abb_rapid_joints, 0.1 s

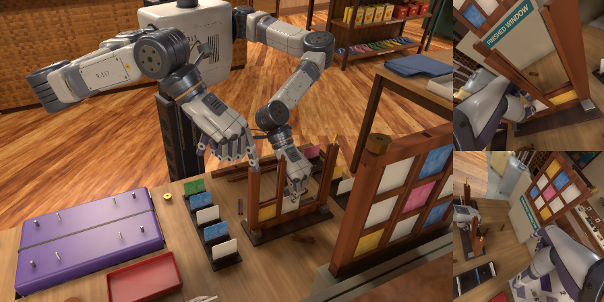R joints 98 54 -76 83 89 -74 5, 641 -297 347, 0 0 -100, 91 42 0, 72, tips 15 -12 123, 15 105 124, 6 43 74, -10 40 66, -22 39 60. L joints 86 7 -104 81 44 -64 86, 631 -80 103, 10 -4 -99, -99 10 -11, 4, tips 15 -33 124, 16 -60 126, 7 -44 65, -10 -42 57, -22 -41 52. Torso joints 710. Base. Camera 1019 -579 719, -64 48 -60, 61 79 -3
T_ROB_R: MoveAbsJ [98.2,53.7,-76.1,82.7,89.4,-74.0,4.8], vmax, fine, tool0;
T_ROB_R: g_MoveTo 71.7;
T_ROB_R: Set_thumb [15.1,-12.3,123.0];
T_ROB_R: Set_index [15.4,105.3,123.8];
T_ROB_R: Set_middle [5.9,43.5,74.0];
T_ROB_R: Set_ring [-10.3,40.1,66.5];
T_ROB_R: Set_little [-21.6,39.0,60.2];
T_ROB_L: MoveAbsJ [86.5,6.9,-103.6,81.1,44.1,-63.9,85.8], vmax, fine, tool0;
T_ROB_L: g_MoveTo 3.6;
T_ROB_L: Set_thumb [14.7,-33.4,124.1];
T_ROB_L: Set_index [15.5,-60.0,125.6];
T_ROB_L: Set_middle [6.7,-44.1,65.0];
T_ROB_L: Set_ring [-9.7,-41.6,57.5];
T_ROB_L: Set_little [-21.8,-40.7,52.0];
Set_torso [710.3];
Set_base [0.0,0.0,0.0];

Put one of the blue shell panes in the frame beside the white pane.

T_ROB_R: g_MoveTo 71.3;
T_ROB_R: Set_thumb [14.9,-12.0,123.1];
T_ROB_R: Set_index [15.8,105.6,124.2];
T_ROB_R: Set_middle [5.9,43.5,73.9];
T_ROB_R: Set_ring [-10.4,40.1,67.1];
T_ROB_R: Set_little [-21.4,39.0,60.0];
T_ROB_L: g_MoveTo 3.5;
T_ROB_L: Set_thumb [14.6,-33.7,124.1];
T_ROB_L: Set_index [15.0,-60.8,125.7];
T_ROB_L: Set_middle [6.7,-42.1,70.0];
T_ROB_L: Set_ring [-9.8,-40.7,62.1];
T_ROB_L: Set_little [-20.8,-38.7,56.0];
